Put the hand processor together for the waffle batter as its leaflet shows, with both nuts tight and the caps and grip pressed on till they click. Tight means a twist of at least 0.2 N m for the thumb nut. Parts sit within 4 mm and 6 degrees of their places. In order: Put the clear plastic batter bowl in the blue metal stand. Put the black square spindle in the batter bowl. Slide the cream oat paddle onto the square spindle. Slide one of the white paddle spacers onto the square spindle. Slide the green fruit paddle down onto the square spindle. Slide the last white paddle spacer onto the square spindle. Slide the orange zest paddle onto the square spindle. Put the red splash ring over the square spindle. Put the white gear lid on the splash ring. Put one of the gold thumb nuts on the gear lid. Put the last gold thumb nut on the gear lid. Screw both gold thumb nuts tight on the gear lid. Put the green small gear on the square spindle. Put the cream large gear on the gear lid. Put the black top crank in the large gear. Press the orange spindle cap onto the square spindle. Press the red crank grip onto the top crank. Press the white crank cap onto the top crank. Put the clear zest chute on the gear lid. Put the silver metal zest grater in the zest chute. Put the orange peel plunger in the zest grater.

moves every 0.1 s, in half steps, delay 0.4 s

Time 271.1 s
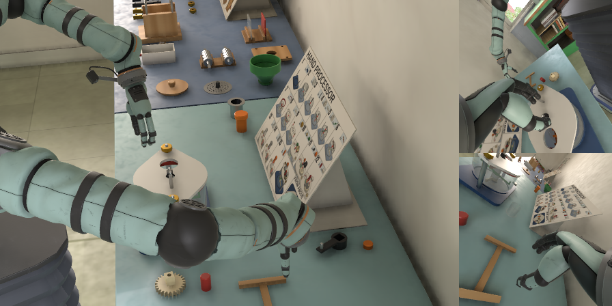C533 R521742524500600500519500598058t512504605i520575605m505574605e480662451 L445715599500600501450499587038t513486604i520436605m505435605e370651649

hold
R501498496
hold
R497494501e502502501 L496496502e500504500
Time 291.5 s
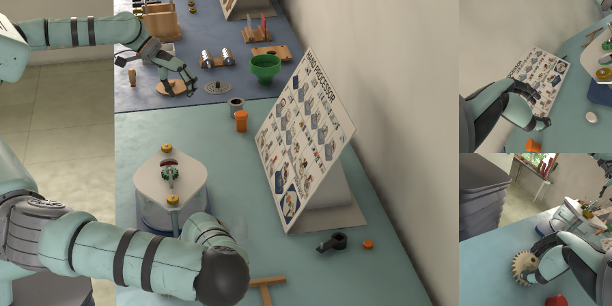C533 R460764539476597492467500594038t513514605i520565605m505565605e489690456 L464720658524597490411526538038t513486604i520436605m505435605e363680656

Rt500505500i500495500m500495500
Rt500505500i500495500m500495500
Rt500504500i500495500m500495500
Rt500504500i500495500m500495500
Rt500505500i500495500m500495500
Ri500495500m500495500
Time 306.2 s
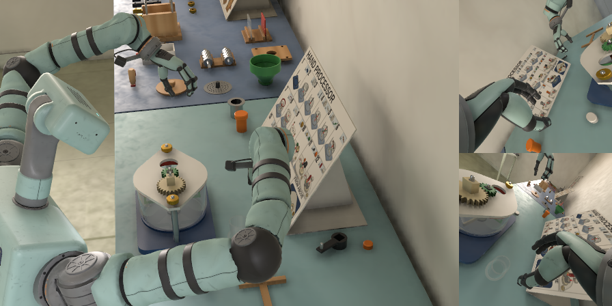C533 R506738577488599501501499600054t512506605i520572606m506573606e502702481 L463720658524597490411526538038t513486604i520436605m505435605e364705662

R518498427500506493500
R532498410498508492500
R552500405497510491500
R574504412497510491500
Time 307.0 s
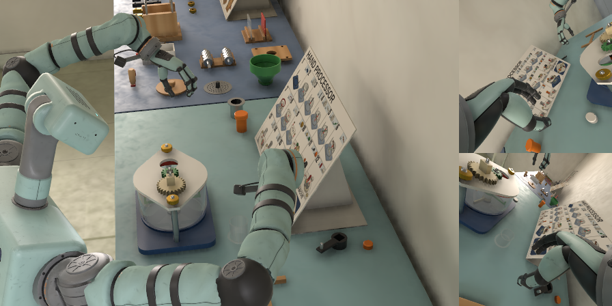C533 R519739553497600501509500600054t512506605i520572606m506573606e496704460 L463720658524597490411526538038t513486604i520436605m505435605e364705662

R578532567
R556536564
R534536547
R516532526
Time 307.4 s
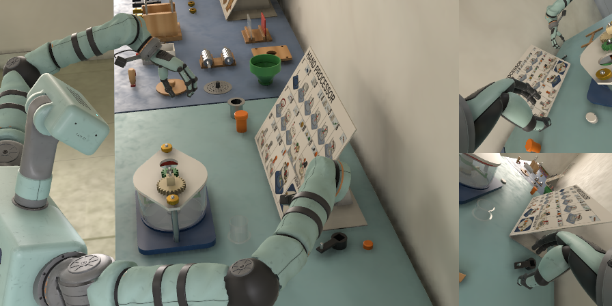C533 R540743555499600500511500599054t512506605i520572606m506573606e500706467 L464720658524597490411526538038t513486604i520436605m505435605e364705662

R505518511
R499506504
R497500501
hold
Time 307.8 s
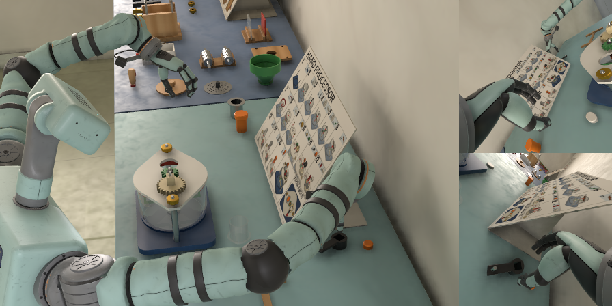C533 R552752567499600499511501599054t512506605i520572606m506573606e505713487 L464720658524597490411526538038t513486604i520436605m505435605e364705662

R498498499501498498500
R497504498500492493500
R496512499498484484500
R494512498498478477500
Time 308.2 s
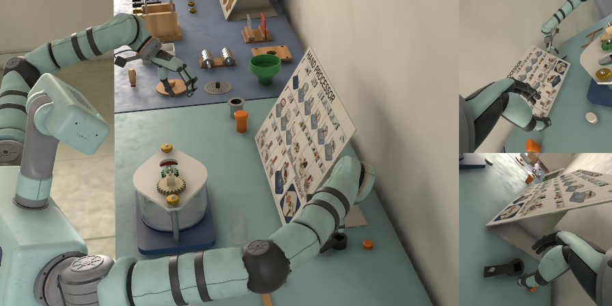C533 R552753568500600500512500599054t512506605i520572606m506573606e505714487 L464720658524597490411526538038t513486604i520436605m505435605e364706662

R494510498501474474500
R492508497502472472500
R493508496505472472500e502512487
R495510497506472473500e500512486
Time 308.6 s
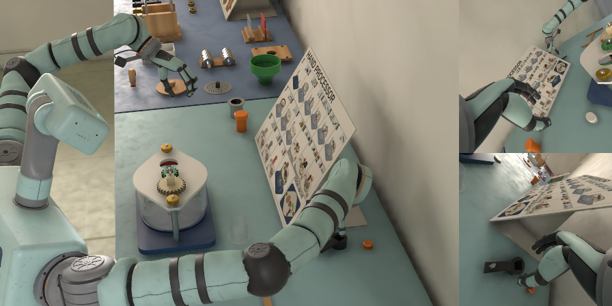C533 R552756568511599500500500600054t512506605i520572606m506573606e506715486 L464720658524597490411526538038t513486604i520436605m505435605e364706662

R495510497506472473500
R493512496506472473500
R496514495507474476500
R497522498506482485500
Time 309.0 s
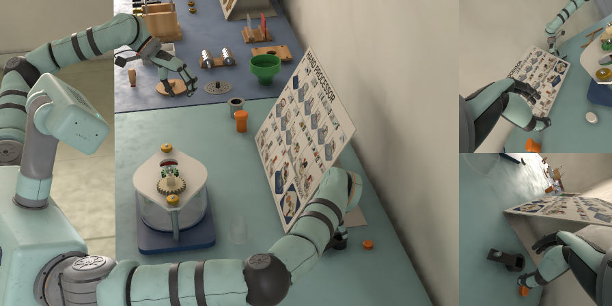C533 R552758568532595507479499598054t512506605i520572606m506573606e505717481 L464720658524597490411526538038t513486604i520436605m505435605e364705662

R497528498504490493500
R497526498502496497500
R497520498
R498510499
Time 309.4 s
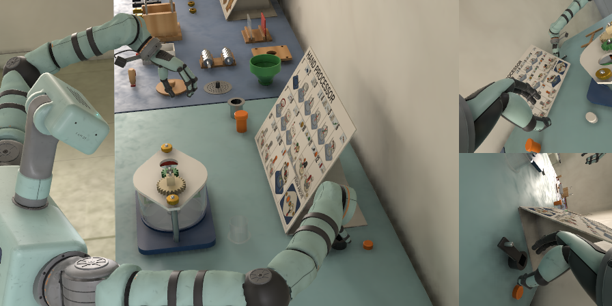C533 R552761568545588518462500593054t512506605i520572606m506573606e505720477 L464720658524597490411526538038t513486604i520436605m505435605e364705662

R498502499
hold
hold
hold
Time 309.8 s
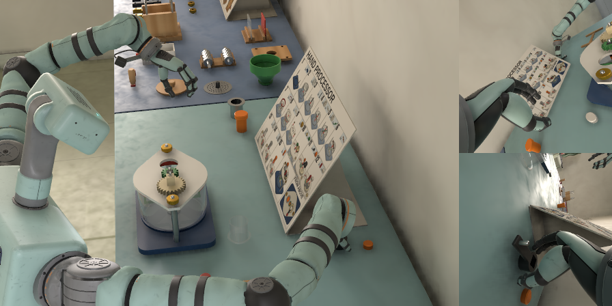C533 R552767567546586520460500591054t512506605i520572606m506573606e505724476 L464720658524597490411526538038t513486604i520436605m505435605e364705662

hold
R497496501
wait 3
Rt500503500i500496500m500495500
hold
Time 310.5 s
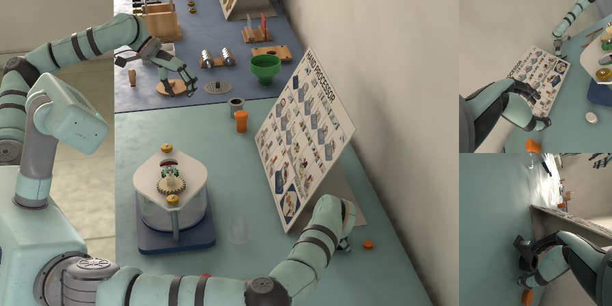C533 R552767568546586520460500591054t512506605i520572606m506573606e505724476 L464720658524597490411526538038t513486604i520436605m505435605e364705662

Rt500503500i500496500m500494500
Rt500503500i500496500m500494500
Rt500503500i500495500m500494500
Rt500504500i500495500m500494500
Rt500504500i500494500m500494500
Rt500504500i500494500m500494500
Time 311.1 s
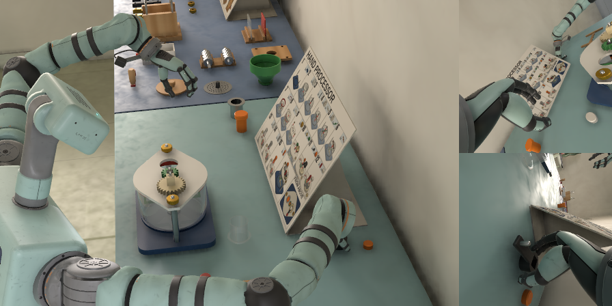C533 R552767568546586520460500591046t512508605i520568606m506567606e505724476 L464720658524597490411526538038t513486604i520436605m505435605e364705662

Rt500505500i500494500m500494500
Rt500500499i500494500m500498500
Rt500501500i500498500m500498499
Rt501507499i500497499m499496498
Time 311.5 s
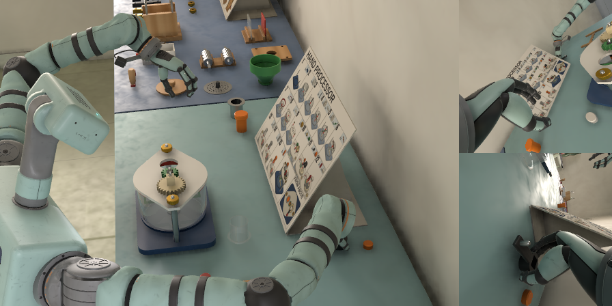C533 R552767568546586520460500591037t512512605i520563606m506560606e505724476 L464720658524597490411526538038t513486604i520436605m505435605e364705662

Rt501514498i500496498m499494497
Rt501517497i499494498m500493497
Rm500493498
R497482498i499493498
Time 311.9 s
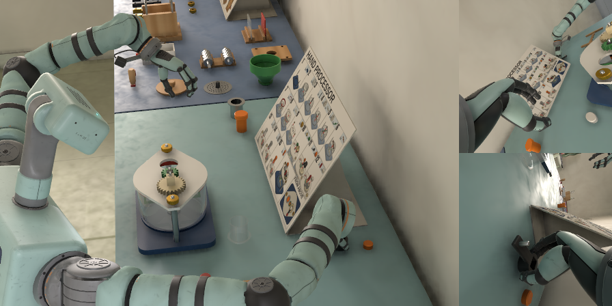C533 R551767568546586520460500591032t512512605i520557606m506557606e505724476 L464720658524597490411526538038t513486604i520436605m505435605e364705662

R497458498
R493434496502502501500
R488414489502510504500
R468402476500518507500e487442477
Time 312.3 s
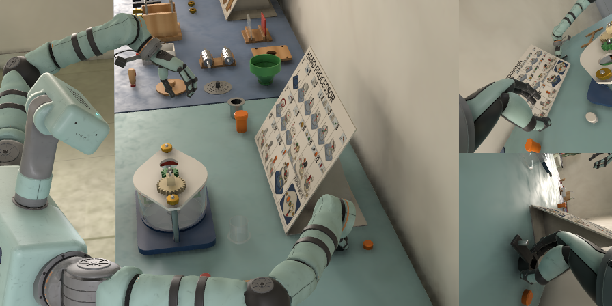C533 R551767568546587520460500591030t513514604i520557605m506556605e505724476 L464720658524597490411526538038t513486604i520436605m505435605e364705662

R440396460500526510500
R415402450504532512500
R397418449505534513500
R383436459504534515500
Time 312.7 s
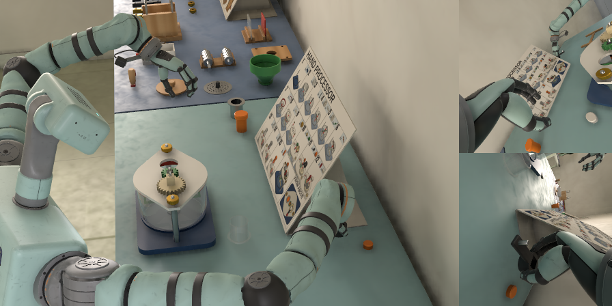C533 R549752566545587519464499593029t512514604i520557605m505556605e503715472 L464720658524597490411526538038t513486604i520436605m505435605e364705662

R374448473503534514500
R368458488504530512500
R362466504505526511500
R362474522504520508500e501458537
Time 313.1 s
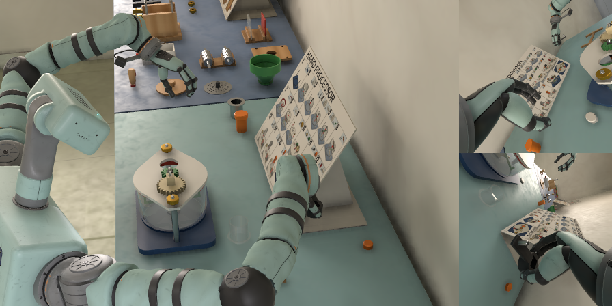C533 R530732556541590511488494599029t512514604i520557605m505556605e495703457 L463720658524597490411526538038t513486604i520436605m505435605e364706662

R366480542501510506500
R372484561501504503500
R381490576
R395492584
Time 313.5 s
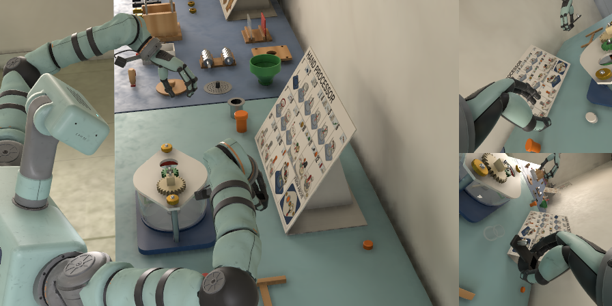C533 R500724554537593506511490599029t512514604i520557605m505556605e492695458 L464720658524597490411526538038t513486604i520436605m505435605e365706662

R410494587
R433496578
R457496560
R478498536
